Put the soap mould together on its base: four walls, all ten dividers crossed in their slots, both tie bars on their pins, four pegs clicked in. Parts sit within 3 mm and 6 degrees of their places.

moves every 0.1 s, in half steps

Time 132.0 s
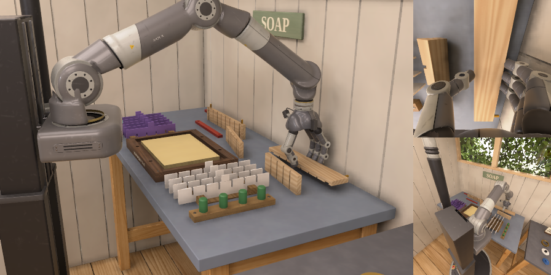C519 R575635590501600501591498541058t500472675i530554678m500554678r470554678e493514567

R490458497
R490458494500502500500
R489464491500508500500
R482462483500516500500
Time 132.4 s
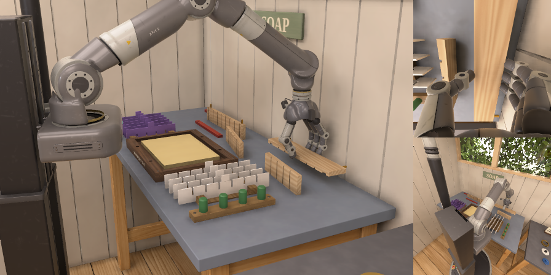C519 R573626588502600501593498537058t500472675i530554678m500554678r470554678e490507566

R470456468499530502500e468452500
R456454453499544502500e459444499
R442470440500556500500
R434488431500566500500
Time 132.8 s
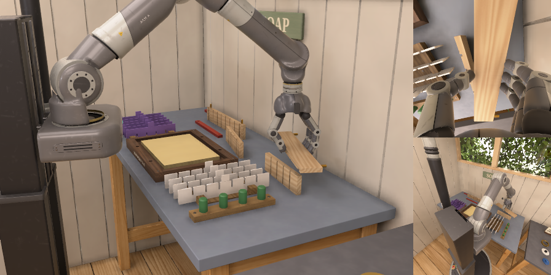C519 R562619576502600500600498500058t500472675i530554678m500554678r470554678e481495565

R430496429499570502500
R430498429499568502500
R430498429499568502500
R431498427499568502500
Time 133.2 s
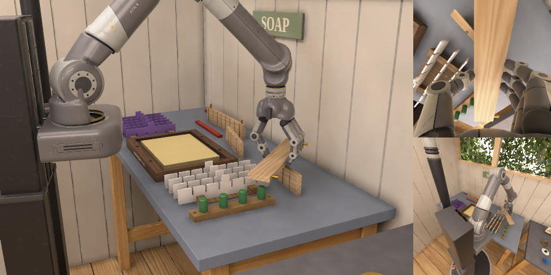C519 R546619560501600499586498449058t500472675i530554678m500554678r470554678e472485563

R433498428500568500500
R431498427500568500500
R430498429499568502500
R430498429499568502500
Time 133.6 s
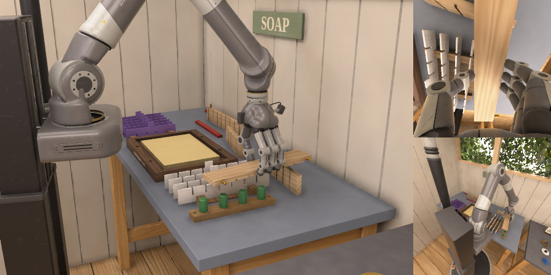C519 R531618544501600499547499412058t500472675i530554678m500554678r470554678e464479560

R432500430499568502500
R431500427499568502500
R431498427499568502500
R430498429499568502500e481488496
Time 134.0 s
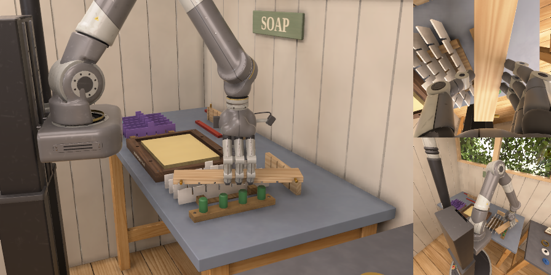C519 R517619530500600499502499400058t500472675i530554678m500554678r470554678e459474557

R432498430497568501500
R430500429497568501500
R431500427499568502500
R431506427499568502500
